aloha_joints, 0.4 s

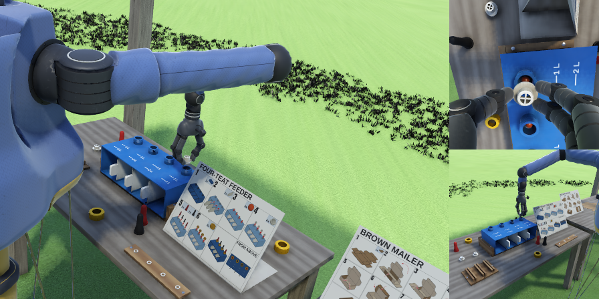R joints 96 41 -115 100 -68 0 2, 765 -268 217, 0 0 -100, -83 56 0, 30, tips 0 -28 176, 15 26 178, -15 24 177. Torso joints 885. Base. Camera -868 -838 1093, 88 23 -43, 31 -94 14
[1.668, 0.715, -2.011, 1.741, -1.188, 0.004, 0.039, 0.20, 0.000, -0.028, 0.176, 0.015, 0.026, 0.178, -0.015, 0.024, 0.177, 0.885, 0.000, 0.000, 0.000]

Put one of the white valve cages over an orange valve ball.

[1.635, 0.719, -2.017, 1.730, -1.164, -0.022, 0.024, 0.10, 0.000, -0.019, 0.173, 0.015, 0.019, 0.176, -0.015, 0.019, 0.176, 0.885, 0.000, 0.000, 0.000]
